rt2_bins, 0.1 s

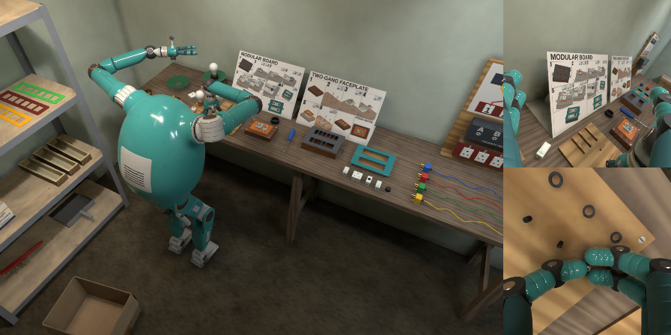R 415 36 839, 1 0 -100, -74 67 -1, 0, tips 0 -9 129, 12 6 130, -12 8 131. L 533 213 1163, 64 -76 -7, -70 -62 35, 126, tips 0 75 145, 12 -74 147, -12 -74 147. Base. Camera -862 -991 2171, 58 35 -73, 51 -86 0

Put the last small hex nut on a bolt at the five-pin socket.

0 128 128 129 128 128 128 255 128 129 128 128 128 128 128 127 128 128 128 128 128 128 128 0 128 128 128 128 128 128 128 128 128 128 128 128
